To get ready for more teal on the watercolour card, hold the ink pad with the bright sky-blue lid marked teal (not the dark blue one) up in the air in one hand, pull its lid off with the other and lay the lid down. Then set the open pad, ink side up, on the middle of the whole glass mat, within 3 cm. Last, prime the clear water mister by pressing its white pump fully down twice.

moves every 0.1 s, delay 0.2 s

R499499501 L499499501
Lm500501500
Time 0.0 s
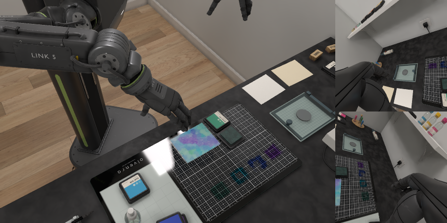C552 R498628346500600500598500480081t513490603i518589604m503590605r489590602l476588586e400580354 L540615426500600500402500521081t513510603i518411604m503410605r489410602l476412586e502561505

Li498500500m500516499r500509501l500502501
Li497500500m500537488r500536496l502520506
Li496500500m501547468r502554473l505545497
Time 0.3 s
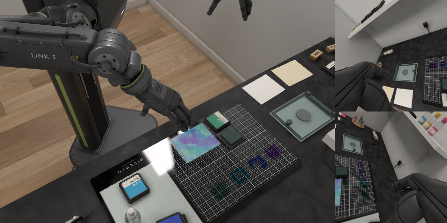C552 R498628346500600500598500480081t513490603i518589604m503590605r489590602l476588586e400580354 L540615425500600500402500521081t513510603i518411604m503411605r489410602l476412586e502561505

Li497500500m502536463r502544457l506552473
Lm501516473r502521462l504533460
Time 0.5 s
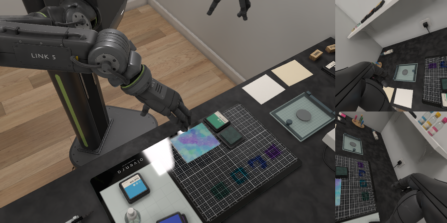C552 R498628346500600500598500480081t513490603i518589604m503590605r489590602l476588586e400580354 L540615425500600500402500521074t513510603i515411604m503438599r489434602l477424590e502561505

Li499500500m501504488l502511468
Lm500501494l500500488
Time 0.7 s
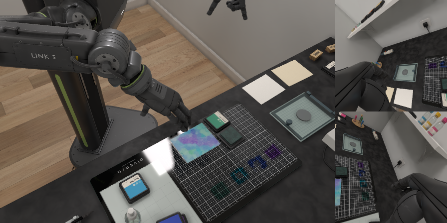C552 R498628346500600500598500480081t513490603i518589604m503590605r489590602l476588586e400580354 L540615425500600500402500521062t513510603i514411604m505462572r491466570l482465574e502561505

Lm500500496r500500498l501500498
R499501502 L499501502r500500498l500500498
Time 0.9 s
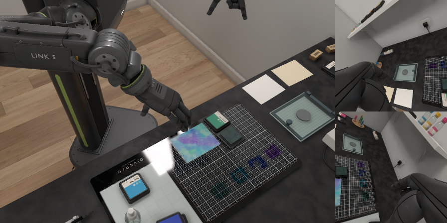C552 R498628346500600500598500480081t513490603i518589604m503590605r489590602l476588586e400580354 L540615425500600500402500521061t513511603i513411604m505463566r491467560l482468553e502561505

R499505502e501506500 L499506502l500500498e500506500
R499512502e501513500 L499512502r500500498e500513499
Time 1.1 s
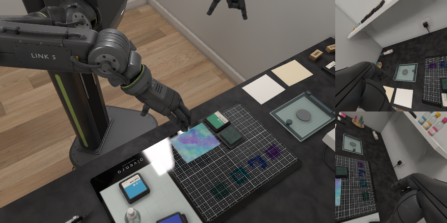C552 R498628346500600500598500480081t513490603i518589604m503590605r489590602l476588586e400580354 L540615425500600500402500521061t513511603i513411604m505463563r491467559l482468552e502561505

R499519501e501521500 L499519502l500499499e500521499
R499526501e501526499 L499526501e501526499
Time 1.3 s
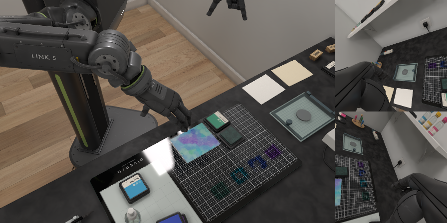C552 R498629346500600500598500480081t513490603i518589604m503590605r489590602l476588586e400580354 L540616426500600500402500521061t513511603i513411604m505463563r491467557l482468551e502561505

R499532501e501529499 L499532501r500499499e502529499
R499532501e501529499 L499532501e502530499
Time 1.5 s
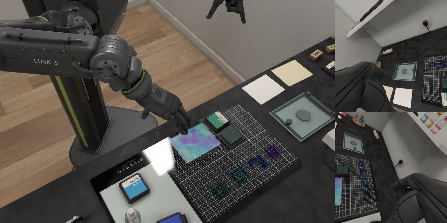C552 R498633346500600500598500480081t513490603i518589604m503590605r489590602l476588586e400583354 L540619426500600500402500520061t513511603i513411604m505463563r491467557l482467550e502564505

R500530501e501529499 L499531501e501530499
R500529501e501529499 L499530502e501530499
